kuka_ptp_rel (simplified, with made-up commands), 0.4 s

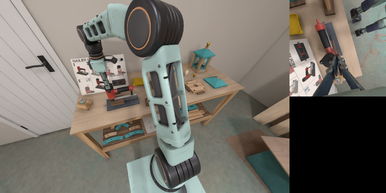R joints -3 26 26 83 -11 75 -56, 513 196 224, 0 0 -100, -100 6 0, 3. Torso joints 279. Base. Camera -3 111 616, 66 -20 -72, -30 -96 0

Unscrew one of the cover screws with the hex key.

PTP_REL {A1 7.08, A2 2.75, A3 11.17, A4 -0.92, A5 -5.85, A6 1.59, A7 -46.60}
GRIP(0.0)
